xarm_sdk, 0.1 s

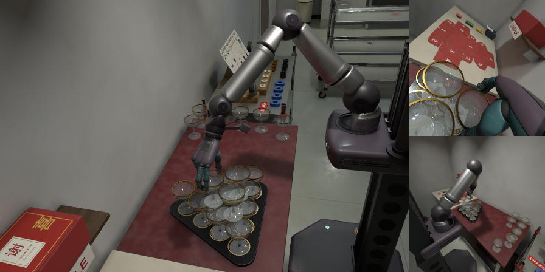R 518 312 223, 1 1 -100, 27 96 1, 76, tips 16 2 125, 24 92 126, 6 92 125, -10 43 56, -22 42 51. Base. Camera 242 1113 960, 28 -78 -56, -96 -27 -9
arm.set_servo_cartesian([517.7, 312.1, 223.4, 179.5, 0.2, 164.6])
arm.set_gripper_position(669)
arm.move_thumb(16.0, 1.7, 124.8)
arm.move_index(24.2, 92.4, 125.7)
arm.move_middle(6.3, 92.1, 125.4)
arm.move_ring(-10.0, 43.4, 55.8)
arm.move_little(-22.0, 42.0, 51.0)
base.move(0.0, 0.0, 0.0)

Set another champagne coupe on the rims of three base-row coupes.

arm.set_servo_cartesian([517.5, 312.4, 221.4, 179.5, 0.2, 164.6])
arm.set_gripper_position(554)
arm.move_thumb(16.0, 0.7, 124.8)
arm.move_index(24.2, 93.4, 125.7)
arm.move_middle(6.3, 93.1, 125.4)
arm.move_ring(-10.1, 43.7, 55.5)
arm.move_little(-21.6, 42.0, 51.1)
